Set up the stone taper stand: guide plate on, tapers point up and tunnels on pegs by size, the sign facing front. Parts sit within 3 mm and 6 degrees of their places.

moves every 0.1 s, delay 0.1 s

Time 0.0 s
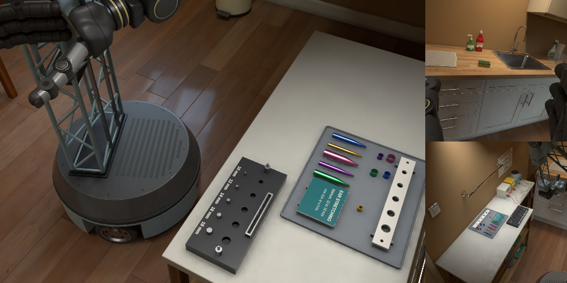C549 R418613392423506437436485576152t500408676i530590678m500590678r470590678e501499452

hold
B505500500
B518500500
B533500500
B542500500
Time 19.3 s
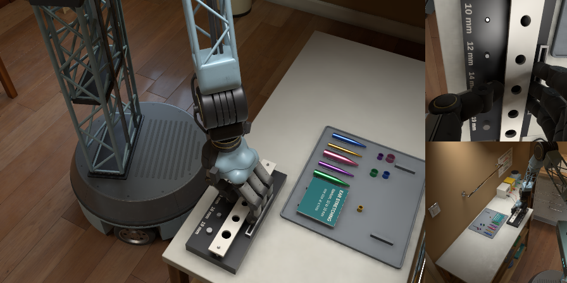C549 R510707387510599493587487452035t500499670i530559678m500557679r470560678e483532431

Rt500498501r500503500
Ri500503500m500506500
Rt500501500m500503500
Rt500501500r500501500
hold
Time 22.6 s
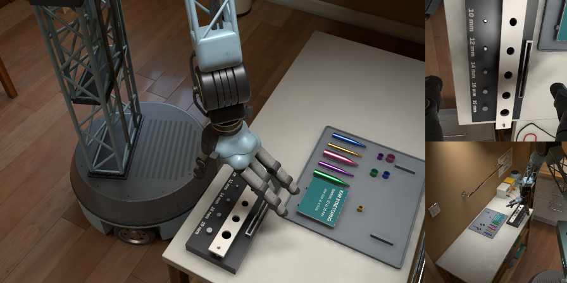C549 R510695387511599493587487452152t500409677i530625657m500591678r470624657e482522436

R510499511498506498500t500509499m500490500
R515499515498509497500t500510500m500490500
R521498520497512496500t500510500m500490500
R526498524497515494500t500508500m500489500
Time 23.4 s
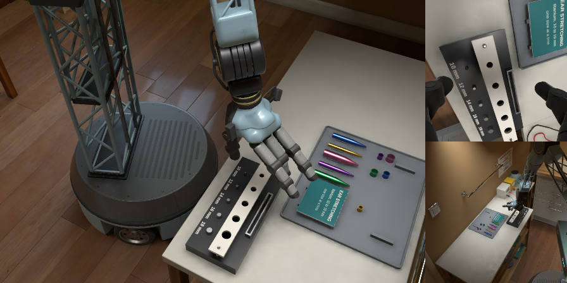C549 R526694401519597482566474429117t500426676i530625657m500566678r470624657e486518441

R530498529499516491500t500508500m500489500
R530498528501516491500t500508499m500489500
R530498528503516491500t500509499m500488497
R530498528505515490500t500509499m500488492
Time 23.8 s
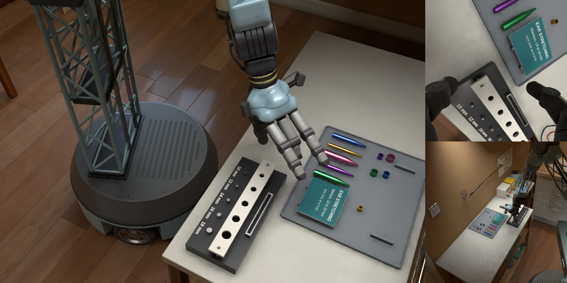C549 R538693413525594475543466417096t500434676i530625657m500553678r470624657e487518441

R530498527506515490500t500509500m500489488e487511487
R528497526507514491500t500509500m500490485e488512487
R528497526509513491500t500509500m500490489e490512488
R529498526511513492500t500510496m500490494e491513488
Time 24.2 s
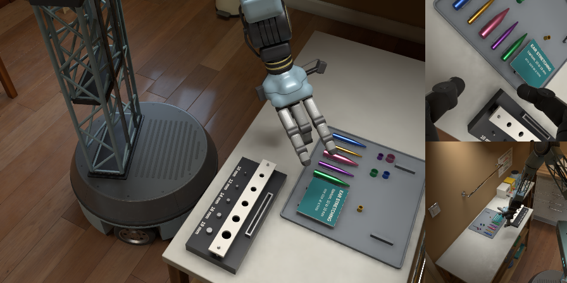C549 R551692424532592476519469407070t500444676i530625657m500537666r470624657e484522437

R527498524512512492500t500511491m500490498e491513489
R526498524513512492500t500512486m500490499e492514489
R526497523513511493500t500511485m500489500e492513490
R525497522514511494500t500510490m500495500
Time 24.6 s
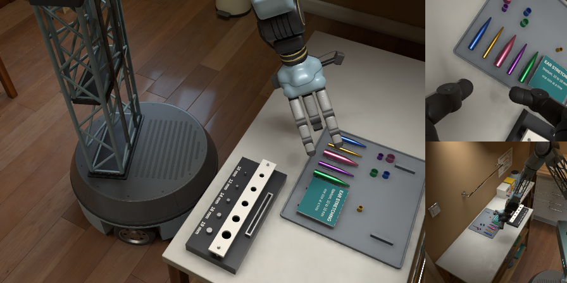C549 R562692435539591485499484401045t500458668i530625657m500526660r470624657e482527433

R524499522515510494500t500508495m500495500
R525498521515510494500t500507499
R524498522515510495500t500506500
R524498521514510496500t500505500
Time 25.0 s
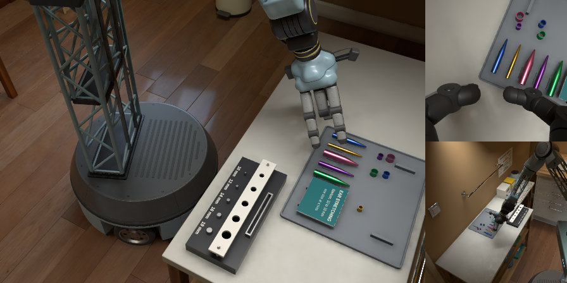C549 R573691444544590497482505402027t500469657i530625657m500519660r470624657e481533430

R522500519513509496500t500506500
R519503517512508497500t500505500
R514509512509506498500t500505500
R510516509506504498500t500505500
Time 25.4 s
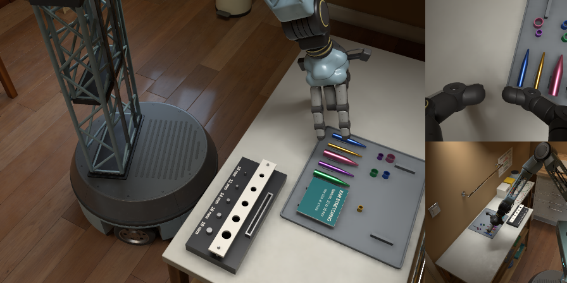C549 R582691453549587507470524408020t500475658i530625657m500518660r470624657e482539427

R505519505504502499500t500501500i500499501m500499500
R501516501t500502499i500496503m500496498r500497503
R500510500t500502500i500499500m500500501r500501500
Rt500502499i500499500m500498499r500500501
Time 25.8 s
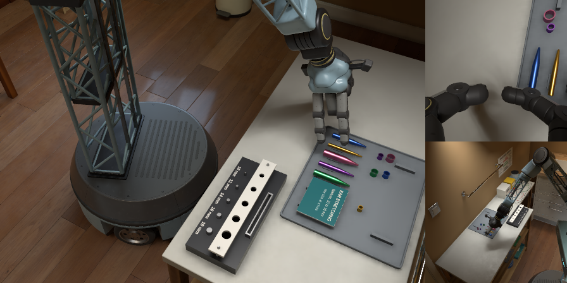C549 R585698455550586511467531411015t500478658i530624658m500517660r470624657e482548424

Rt500502500i500503498m500502501r500501499
Ri500502499
Rr500501499
R500502501r500504496
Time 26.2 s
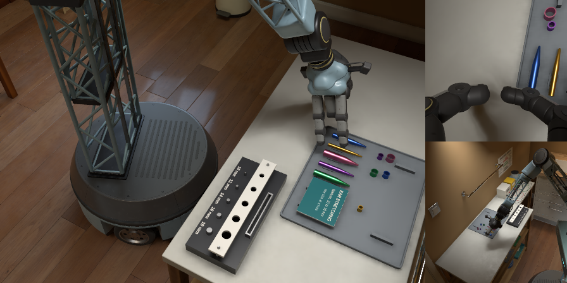C549 R585699455550586511467531411014t500480658i530625656m500517660r470622659e481550423

R500507501m500501500
R500512501
R500515500
R502514499
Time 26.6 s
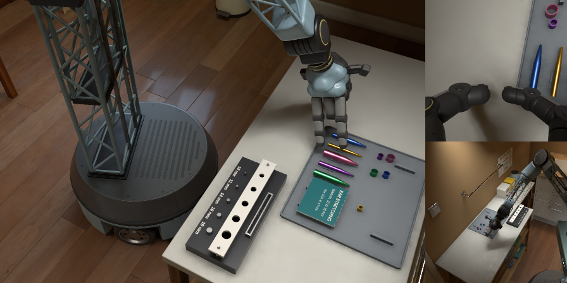C549 R585702456550586511467531411014t500480658i530625657m500518660r470622659e481553423

R505510497
R508505496
R511502495
R511500494r500502498
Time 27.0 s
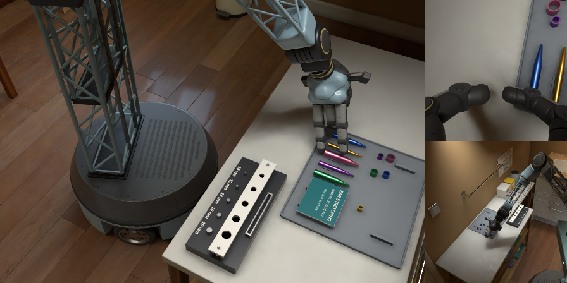C549 R586706455550586511467531411014t500480658i530625657m500518660r470622659e483557422

R510500496
R506497496
R501493499r500505496
R499491499500500502500t500499500
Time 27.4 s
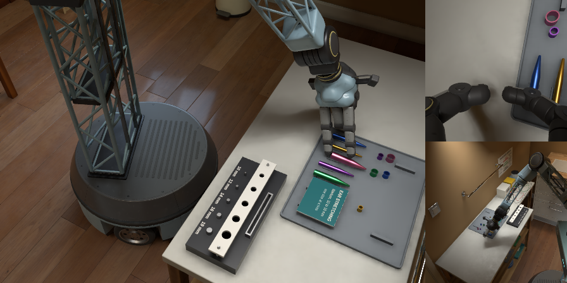C549 R590706452550586511467531411014t500480658i530625657m500518660r470621660e488555424

R499493497499500504500r500503497
R500496496499500506500
R500499495499500506500
R501500493499501506500
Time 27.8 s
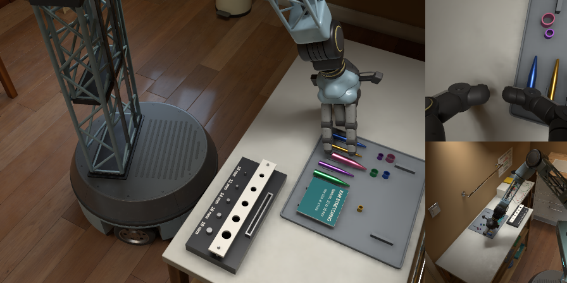C549 R590704451546588510465529411015t500480658i530625657m500518660r470625657e496546431

R501502493499501506500
R501503494499501507500
R500504494499501507500
R501501493498501507500e548486552
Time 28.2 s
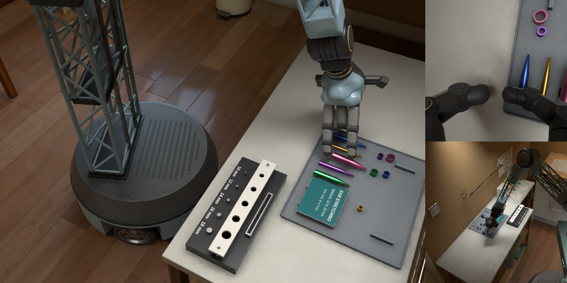C549 R590704448539592509462525411015t500479658i530625657m500518660r470624657e513537446

R501501492498501507500e545491551
R502500493498501507500
R501502494498501507500
R501503490498501508500
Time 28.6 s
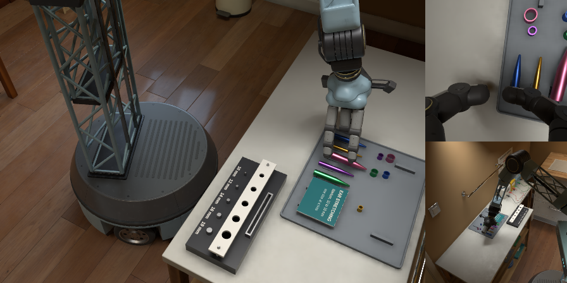C549 R590704445531595507459520411015t500479658i530625657m500518660r470624657e530533465

R501504487497501510500e536511545
R503504485497502512500e535516545
R503504484496502513500e531520540
R502507476494503515500e531530539
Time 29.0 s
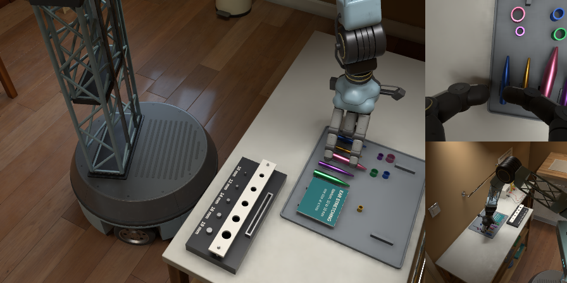C549 R591705440519598504455512412015t500479658i530625657m500518660r470625657e543537482

R503509467492504517500
R504511463490505515500
R504511463489505511500
R501510468490505507500
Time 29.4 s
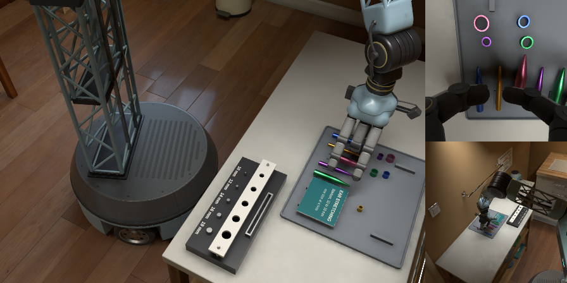C549 R592708428498600494449494414015t500479658i530625657m500518660r470625657e555552497

R501509475492503505500
R501510484494502503500
R500510492
R499507496
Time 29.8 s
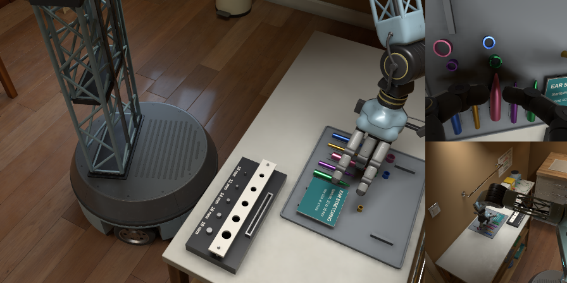C549 R593712417489598484446481418015t500479658i530625657m500518660r470625657e560564502

hold
hold
hold
R500500500
R501502499499498500500
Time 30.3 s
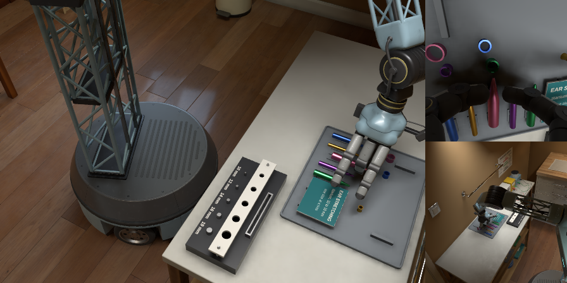C549 R593714416489598483446480419015t500479658i530625657m500518660r470625657e560566501

R502505499499497500500
R502506499500497500500
R501505499500498499500
R501505499
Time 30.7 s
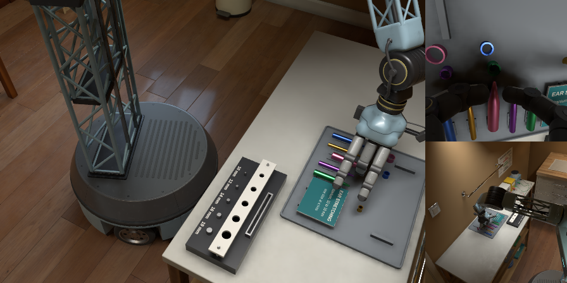C549 R594715416490598482448479417015t500479658i530625657m500518660r470625657e560567501

R500505500500499500500
R500506500
R500506500500500500500
R500506500
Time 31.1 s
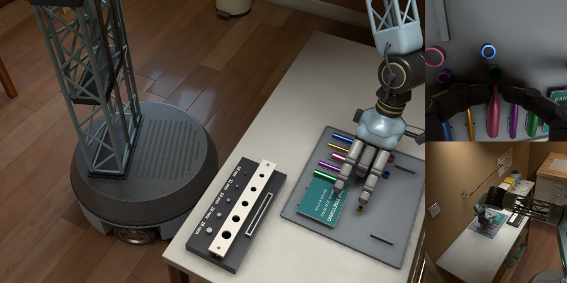C549 R594718416490598482450479416015t500479658i530625657m500518660r470625657e560569500

R500500500t500500501
hold
hold
hold
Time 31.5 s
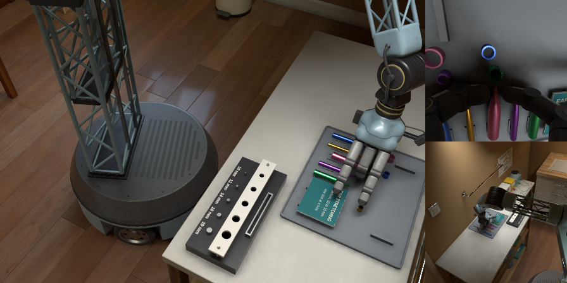C549 R594718416491598482449480416015t500480657i530625657m500518660r470625657e560569500

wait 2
R499500500t500501500m500499500
Rt500505500m500495500
R499500501
R499500501m500495500
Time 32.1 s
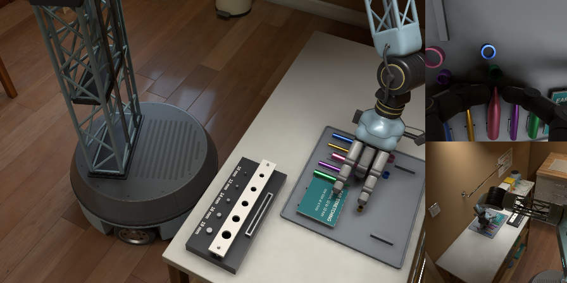C549 R594718416490598482449480416012t500481658i530625657m500517660r470625657e560569500

R499498501498500498500t500504500m500495500
R499496501497500495500m500495500
R498492501495500491500t500501500m500499500
R497490502493500487500t500501498i500498502m500497497r500498502
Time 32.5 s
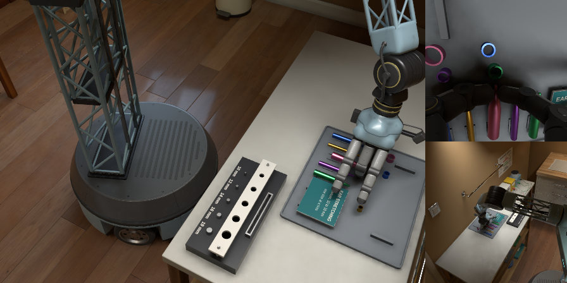C549 R594718416493598480449479417002t500485658i530625657m500511660r470625657e560566501

R496488502491501486500t500502498i500495504m500496497r500493506
R495488503491501485500t500504498i500494505m500493497
R494489503491502486500i500494505r500492506
R493490501492502487500t500505498i500492506m500493497r500493506
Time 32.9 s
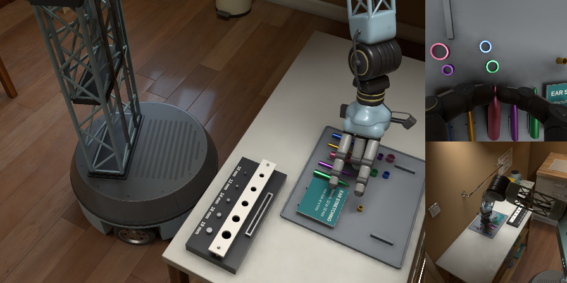C549 R593713417512594469444480420001t500486658i530620661m500510659r470620661e554551494

R495491502492502488500t500506497i500492506m500492496r500492506e465478449
R495490502492502487500i500493505m500491495e467485453
R493490504491502485500t500506496i500493504m500490494r500499501e473492462
R492488504489503482500e481499472
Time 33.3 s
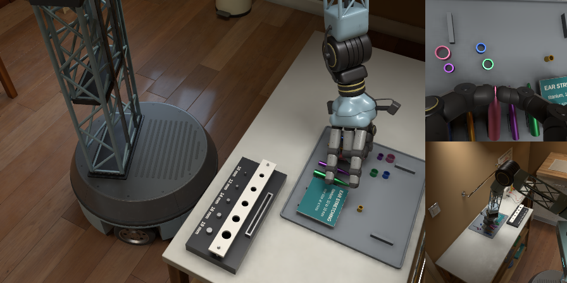C549 R590709417527586457438481424000t500486658i530612667m500510660r470609669e541542475

R490490506488503481500t500507496i500494504m500488494r500505497e488507479
R490491507487503480500t500508496i500493504m500488493r500502499
R489493507487503481500i500492504m500487493r500499500
R489494506488503483500
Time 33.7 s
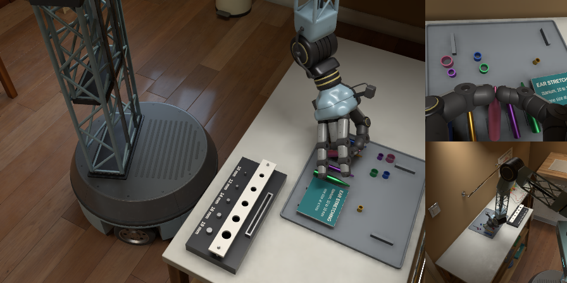C549 R587704419545568442431485429000t500486658i530605671m500509660r470612668e536543466

R492494505491501489500t500509495i500495503m500486491r500498501
R496494502
R498494500499500498500i500496502r500503498
R500495499
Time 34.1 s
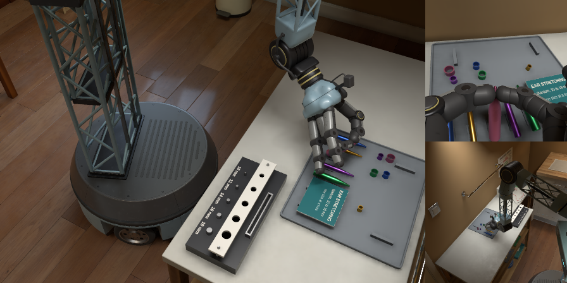C549 R584701421553553434427489432000t500487658i530598675m500509660r470604673e536549463

R500497499
hold
hold
R499494499
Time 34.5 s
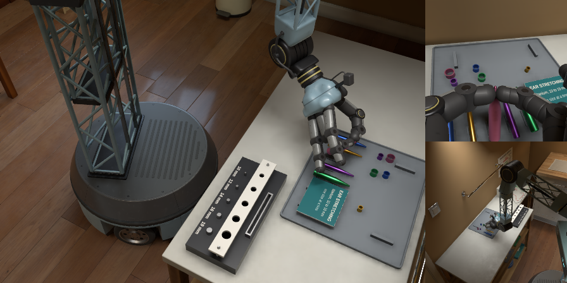C549 R584699421554552434427490432000t500487658i530595676m500509660r470604673e536548463

R498488498
R493483493
R487482487500501499500
R480485477500502498500
